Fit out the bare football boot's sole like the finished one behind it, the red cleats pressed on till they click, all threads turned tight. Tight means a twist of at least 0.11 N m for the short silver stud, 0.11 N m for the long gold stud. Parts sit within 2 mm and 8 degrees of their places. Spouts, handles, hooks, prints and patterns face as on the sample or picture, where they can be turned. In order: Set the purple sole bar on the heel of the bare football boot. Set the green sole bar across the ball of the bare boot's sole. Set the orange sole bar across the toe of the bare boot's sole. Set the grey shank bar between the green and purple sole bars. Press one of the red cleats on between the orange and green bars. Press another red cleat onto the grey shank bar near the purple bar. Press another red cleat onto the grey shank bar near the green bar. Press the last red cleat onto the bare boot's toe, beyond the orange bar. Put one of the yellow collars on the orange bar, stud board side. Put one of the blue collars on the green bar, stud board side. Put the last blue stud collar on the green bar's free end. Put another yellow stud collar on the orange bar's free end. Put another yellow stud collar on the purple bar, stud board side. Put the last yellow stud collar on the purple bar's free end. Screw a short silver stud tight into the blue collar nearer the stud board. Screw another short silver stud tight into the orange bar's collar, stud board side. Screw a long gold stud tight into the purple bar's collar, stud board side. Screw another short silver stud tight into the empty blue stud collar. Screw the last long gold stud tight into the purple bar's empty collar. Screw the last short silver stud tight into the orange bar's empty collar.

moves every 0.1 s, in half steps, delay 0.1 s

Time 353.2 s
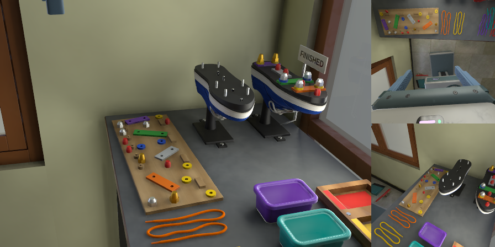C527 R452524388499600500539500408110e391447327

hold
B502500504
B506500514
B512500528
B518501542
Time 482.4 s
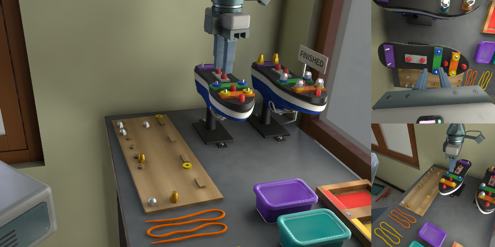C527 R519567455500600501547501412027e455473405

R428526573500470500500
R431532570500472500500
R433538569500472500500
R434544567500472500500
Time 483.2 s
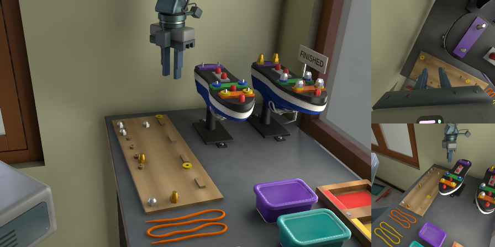C527 R490584484500600500580500440027e447481420

R469572531500476500500
R480566520500480500500e498538531
R489556512500484500500
R495544507500486500500
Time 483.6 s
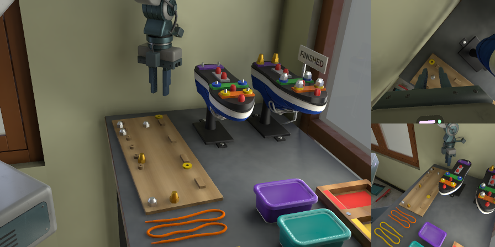C527 R483599491500600500590500456027e447490427

R499530501501490499500
R500518500
R497508500500498500500
hold
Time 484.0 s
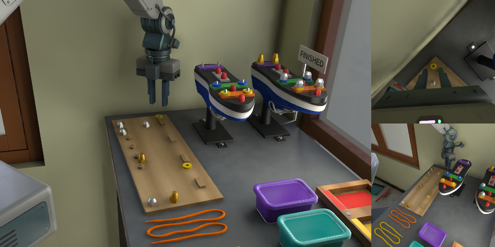C527 R482606491500600500593500462027e448494430

R501500499
hold
hold
hold
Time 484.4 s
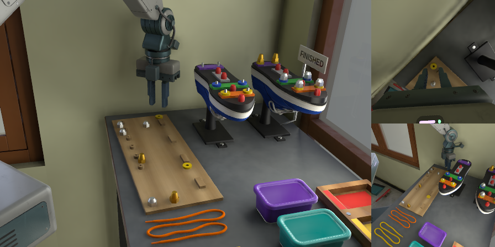C527 R482607491500600500593500463027e448494430

R501506499
R502514496
R502524496
R501528499
R500528500
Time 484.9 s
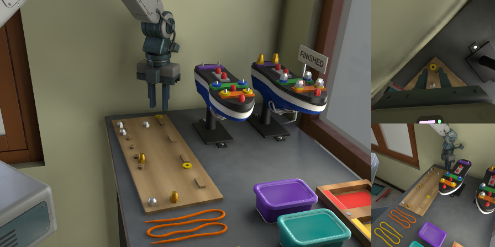C527 R482610491500600500593500463027e449495431

R500524500
R500518500
R500514500
hold
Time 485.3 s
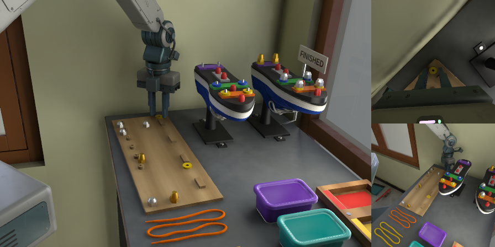C527 R482615491500600500593500463027e449499432

hold
R500498500500500500472
hold
hold
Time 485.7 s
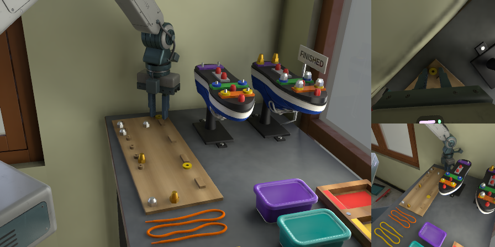C527 R482616491500600500593500463022e450499432

hold
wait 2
R500490500
R501478499500502500500
R501460499500506500500
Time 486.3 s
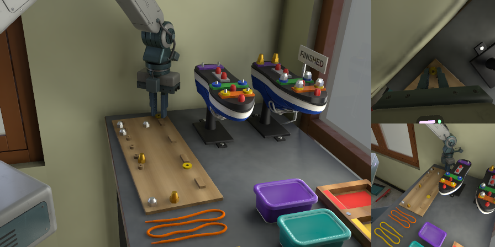C527 R482614491500600500593500462019e449499432

R501444499501510501500
R509424498500518500500
R516410494500524500500
R526402493500526500500
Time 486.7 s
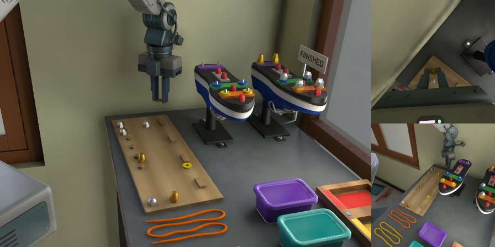C527 R484601491500600500588500453019e448492429

R536402489500528500500
R546406488500528500500
R553410487499528501500
R559418485500526500500
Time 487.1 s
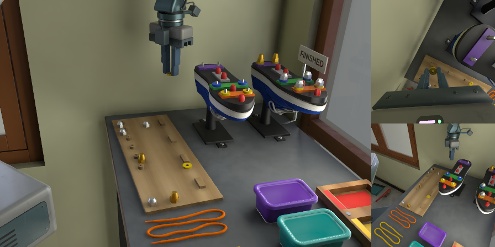C527 R492580489500600500577500436019e446484423

R562430485500526500500
R557444486500522500500
R553460487500518500500
R546478488500514500500
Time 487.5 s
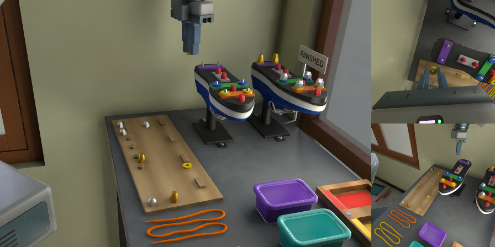C527 R504566486500600500564500424019e450483420

R537490491500510500500
R520502495500506500500
R509510498500504500500
hold
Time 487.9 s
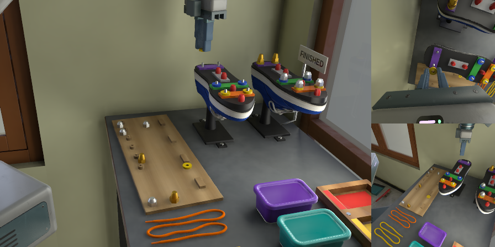C527 R511564484500600500559500419019e454485419

R500504500
hold
hold
hold
hold
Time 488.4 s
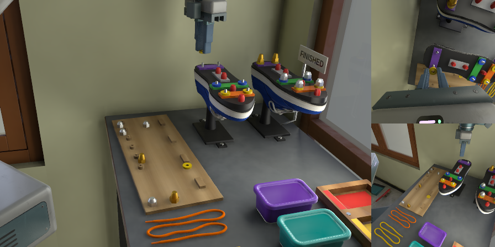C527 R511565484500600500559500419019e454485420

R500504500
R500510500
R499512499
R500510497
R500510497
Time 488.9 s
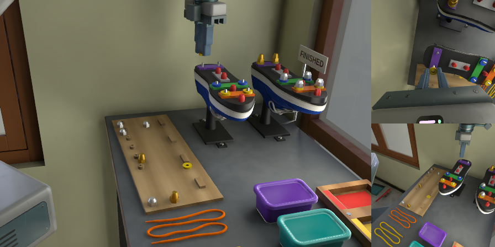C527 R511567484500600500559500419019e455486420

R500512500
R500512500
R500512500
R500512500
